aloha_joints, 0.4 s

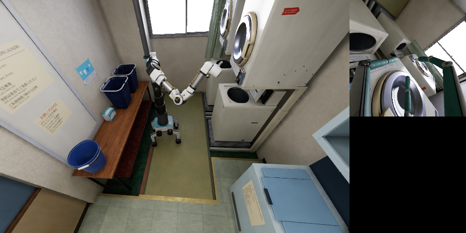R joints 46 46 3 100 107 -91 -50, 600 -243 1352, 35 87 -36, -19 44 87, 70, tips 0 -42 199, 35 21 200, -35 21 200. Torso joints 478. Base. Camera 132 -1356 1950, 3 68 -73, 99 -11 -6
[0.806, 0.803, 0.053, 1.744, 1.862, -1.592, -0.866, 0.40, 0.000, -0.042, 0.199, 0.035, 0.021, 0.200, -0.035, 0.021, 0.200, 0.478, 0.000, 0.000, 0.000]

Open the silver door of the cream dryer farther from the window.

[0.920, 0.785, 0.069, 1.619, 1.778, -1.584, -1.228, 0.40, 0.000, -0.042, 0.199, 0.035, 0.020, 0.200, -0.035, 0.021, 0.200, 0.478, 0.000, 0.000, 0.000]
